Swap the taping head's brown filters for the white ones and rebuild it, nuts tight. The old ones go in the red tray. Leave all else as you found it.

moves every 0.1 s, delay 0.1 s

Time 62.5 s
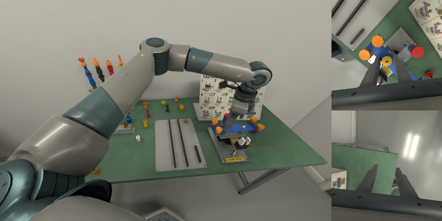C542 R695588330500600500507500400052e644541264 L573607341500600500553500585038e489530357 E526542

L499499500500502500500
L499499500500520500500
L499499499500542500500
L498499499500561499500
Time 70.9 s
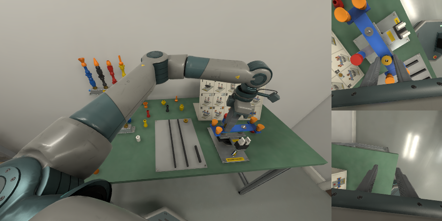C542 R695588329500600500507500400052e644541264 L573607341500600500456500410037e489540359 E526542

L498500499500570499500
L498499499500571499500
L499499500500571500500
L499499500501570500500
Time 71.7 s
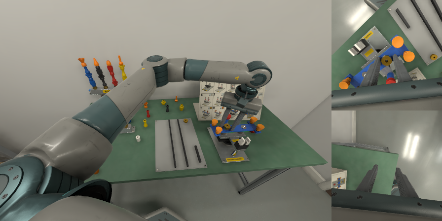C542 R695588330500600500507500400052e644541264 L573607341500600500417500555037e489544359 E526542

L498499500500570500500
L499499500501571500500
L499499499501560500487
L499499499501538500500
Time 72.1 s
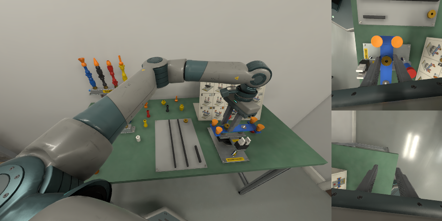C542 R695588329500600500507500400052e644541264 L573607341500600500486500599036e490545359 E526542

L498499499500516500500
hold
L498499499500500500495
hold
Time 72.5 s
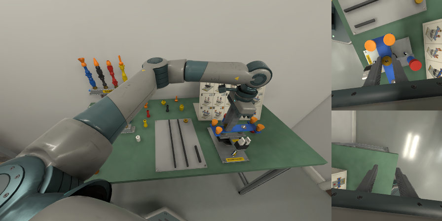C542 R695588329500600500507500400052e644541264 L573607341500600500509500600028e490546359 E526542

hold
L499499499500476500500e501496499
L499499499500453500500
L499499499500435500500
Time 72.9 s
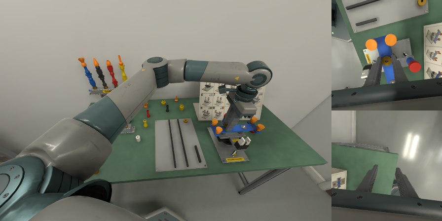C542 R695588329500600500507500400052e644541264 L573607341500600500495500600027e490545359 E526542

L499499500500431500500
L499499500500430500500
L498499500500429500500
L498499500500429500500
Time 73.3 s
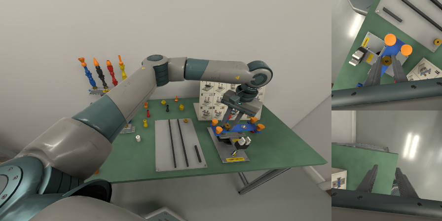C542 R696587330500600500507500400052e644541265 L573606341500600500423500564027e490543359 E526542

L498499500500429500500
L498499500500430500500
L498499500500430500500
L498499500500430500500
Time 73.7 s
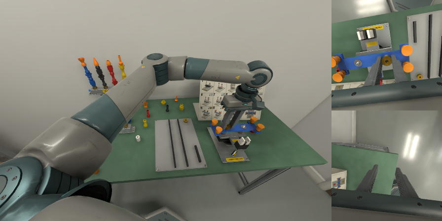C542 R695587330500600500507500400052e644541265 L573606341500600500401500484027e489542359 E526542

L498499500500430500500
L498499500500429500500
L497499500500429500500
L497499500500429500500
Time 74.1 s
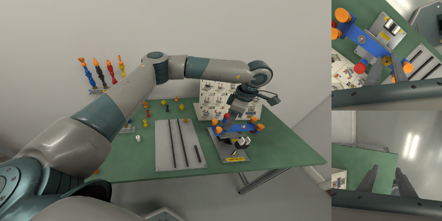C542 R695587330500600500507500400052e644541265 L573606341500600500447500415027e489541359 E526542

L497499500500430500500
L497499500500430500500e500493499
L497499499500430500500
L497499499500430500500
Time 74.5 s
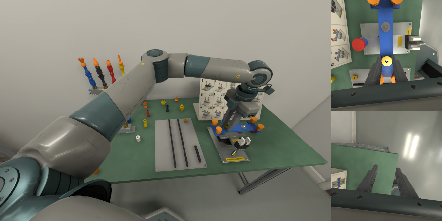C542 R695587330500600500507500400052e644541264 L573606341500600500529500404027e489539359 E526542

L497499499500430500500
L497499499500430500500
L497499499500429500500
L497499499500429500500
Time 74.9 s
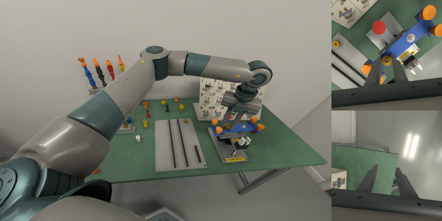C542 R695588329500600500507500400052e644541264 L573606341500600500591500459027e489536359 E526542

L497499499499430500500
L498499498499430500500
L498499498499430500500
L498499499500430500500e504488496
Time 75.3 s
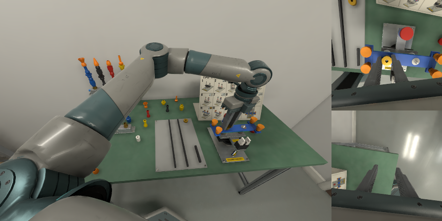C542 R695588329500600500507500400052e644541264 L573606341500600500591500541027e489533358 E526542

L498499499500446500500
L498499499500469500510
hold
L498499499500499500500
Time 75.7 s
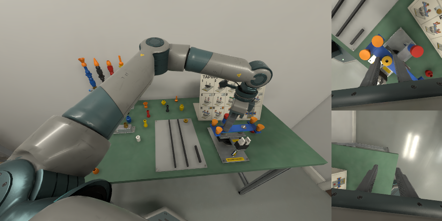C542 R695588330500600500507500400052e644541264 L573606341500600500553500585037e489530357 E526542

L499499499500517500500
L499499499500540500500
L499499500500559500500
L499499500500568500500
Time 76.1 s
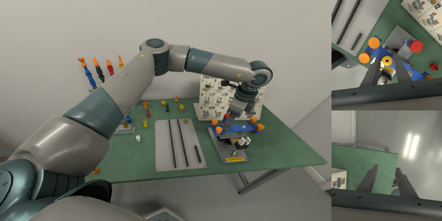C542 R695588330500600500507500400052e644541264 L573607341500600500574500567037e489530357 E526542

L498499500500570500500
L498499499500571500500
L499498499500571499500
L499499499500570499500
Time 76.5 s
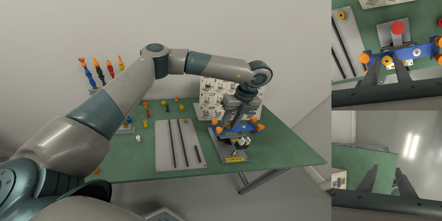C542 R695588330500600500507500400052e644541264 L573606341500600500599500489037e489534358 E526542

L498499499500570499500
L498500500501570500500
L498499500501570500500
L499499499500570500500
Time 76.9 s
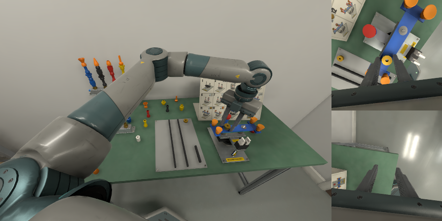C542 R695588329500600500507500400052e644541264 L573606341500600500558500418037e489537359 E526542

L499499499500570500500
L499499499500571500500
L499499500500571500500
L498499500500570500500
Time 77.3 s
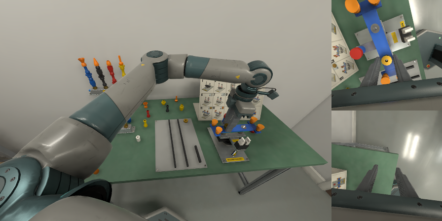C542 R695588329500600500507500400052e644541264 L573606341500600500476500403037e489540359 E526542

L498499499500570500500
L498499499500570499500
L499499499500570500500
L499499500500570500500
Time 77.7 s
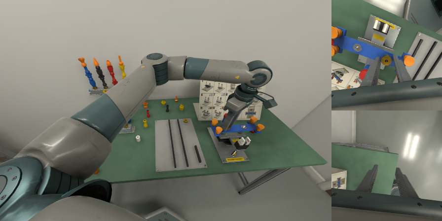C542 R695588329500600500507500400052e644541264 L573606341500600500411500454037e489542359 E526542

L499499500500570500500
L499499499500571500500
L498499499500571500500
L498499499501570500500
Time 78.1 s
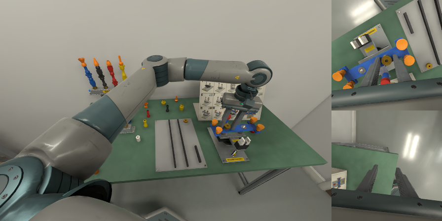C542 R695588329500600500507500400052e644541264 L573606341500600500407500536037e489544359 E526542

L498499499500570500500
L498499500500570500500e502501499
L499499500500570500500
L499499500500560499487
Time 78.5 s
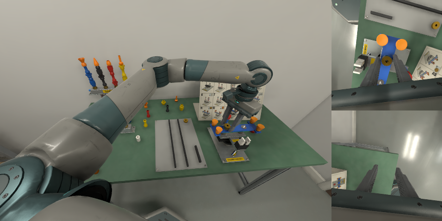C542 R695587330500600500507500400052e644541264 L573606341500600500466500594037e490544359 E526542

L499499499500537499500
L498500499500516500500
hold
L498500499500501500494
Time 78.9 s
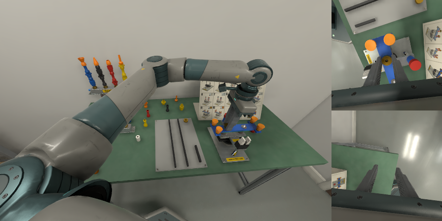C542 R695587330500600500507500400052e644541265 L573606341500600500509500600028e490544359 E526542

hold
hold
L498499499500476500500
L498499499500452500500
L498499499500435500500
